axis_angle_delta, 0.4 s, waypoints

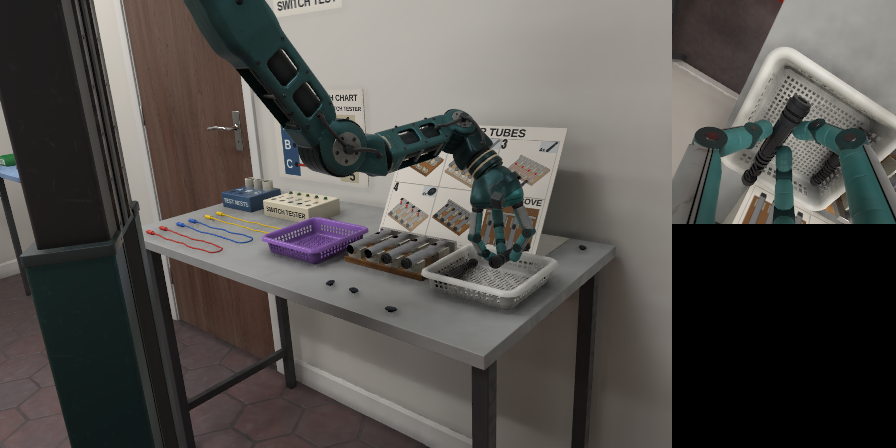R 558 76 82, 7 -10 -99, -58 81 -12, 24, tips 0 -23 152, 17 10 151, -16 10 151. Base. Camera 90 -818 458, 17 94 -29, 98 -20 -8

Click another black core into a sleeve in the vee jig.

position: -11.5 7.2 0.7; rotation: 0.86 0.52 0.00 16.8; gripper: 1.0; thumb: 0.0 0.3 -0.1; index: -0.1 0.0 0.0; middle: 0.2 -0.1 -0.1
base: 0.0 0.0 0.0
